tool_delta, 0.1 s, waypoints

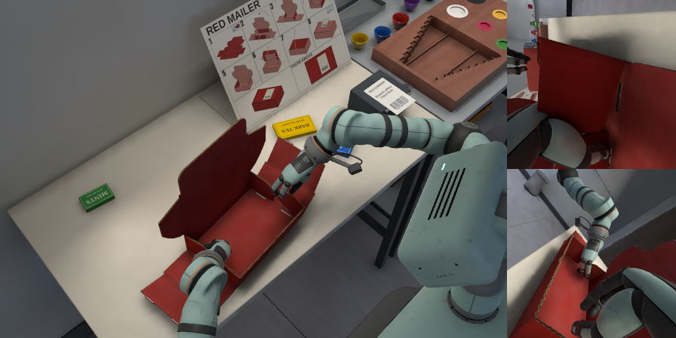R 59 1013 689, -24 97 3, -82 -18 -55, 15, tips 13 23 104, 18 50 105, 3 52 106. L -122 1099 582, -50 76 41, -69 -7 -72, 0, tips 16 -30 105, 17 -40 105, 3 -38 103. Base. Camera 1116, -1 80 60, 100 1 0

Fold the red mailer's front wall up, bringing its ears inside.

R533540508487493519499t499502500i500503500m500501500 L504501511500495500500t500474489i499515492m501504498 B500501500
